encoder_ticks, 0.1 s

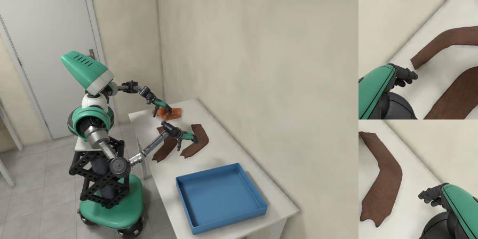R joints 50 53 -32 102 64 -69 4, 573 -243 149, 6 3 -100, 89 46 7, 96, tips 15 -12 123, 21 106 124, 4 106 125, -13 107 122, -28 104 102. L joints 70 43 -60 127 43 -98 68, 461 92 170, 0 0 -100, -100 0 0, 96, tips 15 12 123, 21 -106 124, 4 -106 125, -13 -107 122, -28 -104 102. Torso joints 238. Base. Camera 375 -1350 1123, 12 81 -57, 99 -16 -3
2617,2654,1683,3212,2771,1260,2088,96,15,-12,123,21,106,124,4,106,125,-13,107,122,-28,104,102,2840,2542,1363,3498,2538,932,2822,96,15,12,123,21,-106,124,4,-106,125,-13,-107,122,-28,-104,102,238,0,0,2048

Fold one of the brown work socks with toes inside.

2644,2571,1681,3177,2752,1211,2041,96,15,-12,123,21,106,124,4,106,125,-13,107,122,-28,104,102,2838,2542,1362,3498,2537,935,2822,96,15,12,123,21,-106,124,4,-106,125,-13,-107,122,-28,-104,102,239,0,0,2048
